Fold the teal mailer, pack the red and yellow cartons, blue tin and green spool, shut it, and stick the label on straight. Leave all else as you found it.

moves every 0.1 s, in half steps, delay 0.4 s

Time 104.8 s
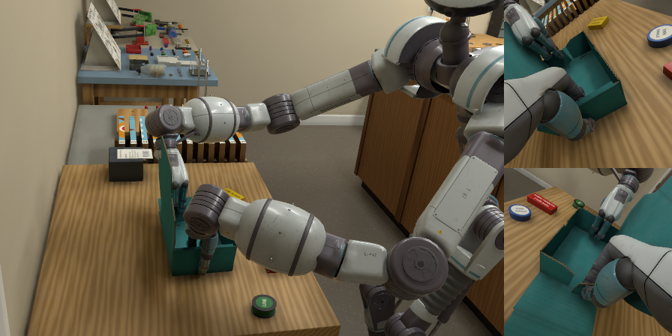C525 R462683570507600502525500403000t520548652i525564655m509556578e533638661 L485691514501600495531495405004t523454652i530430654m506429653e596646465

Lt502480493i500513495m500506498
Lt501486496i500509497m500504499
Lt501490497i500507498m500503499
Lt501492498i500505499m500502499
Lt501494498i500504499
Lt500495499i500503500m500501500
Lt500495499i500502500
Lt500496499i500501500
L501516497
hold
Rt505521492i504479491 Lt501493498
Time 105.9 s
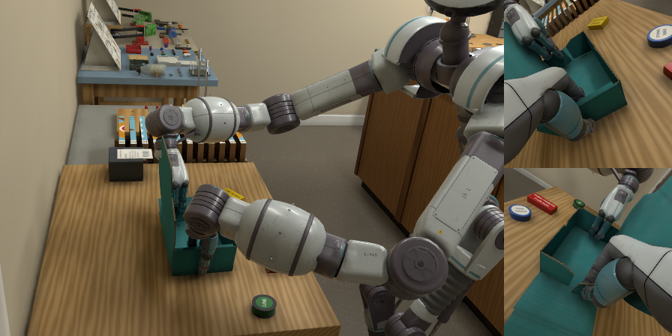C525 R462683570507600502525500403000t520548652i525564655m509556578e533638662 L485691514501600495531495405006t522456653i530431654m506429653e596646465

R497502499t501507498i501493498 L501512497504502500500t502484494i500507497m500504498
R496500500t500499500i500501500 L501510497510502502500t503474490i499514495m500507497
R495500498 L501506497511500504500t503472489i499516494m500508497
Ri500502500 L501502497511500504500m500508496
R497500499t501501499i499506501 L501500497511500504500i500517493
R496500500t501499499i499509501 L501496497512502503500
Rt502495500i499509499m500499504 L500494500512502503500
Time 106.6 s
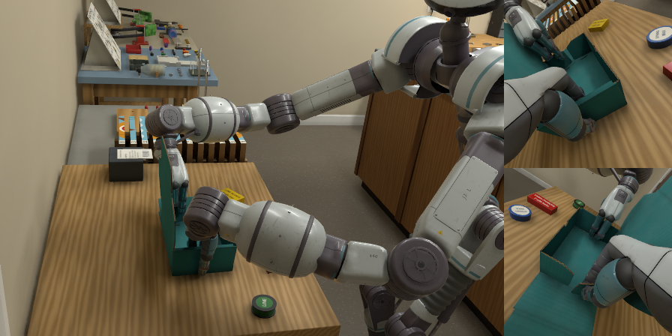C525 R462683570507600502525500403000t519546653i525564655m509556578e533638661 L485691514501600499530498405004t522455652i530431654m506429653e597647465

R497500499t502490500i498515497m500498508 L499492498511500504500
Rt502490501i498517499m500499510
Rt501495501i499511501m500497506 L502498499503500501500
Rt500500501i499503502m500499504
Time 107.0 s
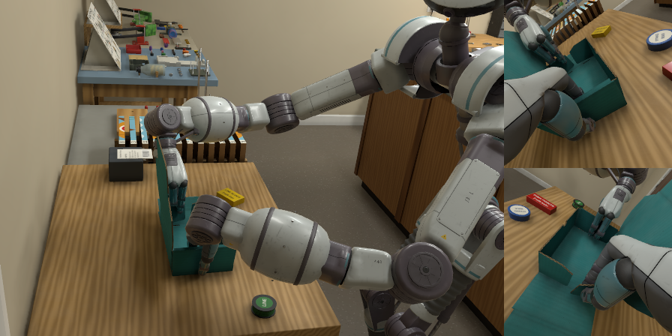C525 R461682569507600502525500403000t519544652i525564655m509556578e533637661 L485691513498600506529507405004t522454652i529430654m505429653e599649465

R503498501499500503500t500502500m500500503
R505484502497500508500m500502504
R508464503495500513500m500501502
R512444501494502520500m500501502 L500500500
